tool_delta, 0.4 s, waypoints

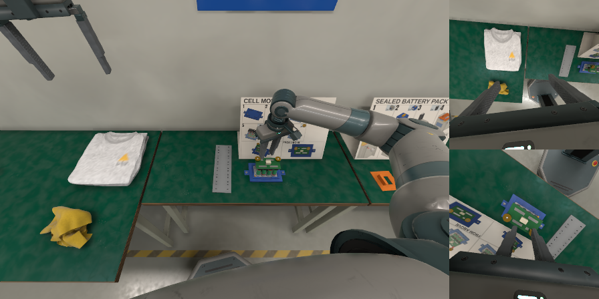R 179 598 438, 0 100 0, -92 0 -39, 38. L -379 234 435, 0 100 0, 98 0 22, 128. Base. Camera 1534, 0 79 61, 100 0 0

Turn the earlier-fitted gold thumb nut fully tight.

R508482503500500391500 L500500500 B500500500
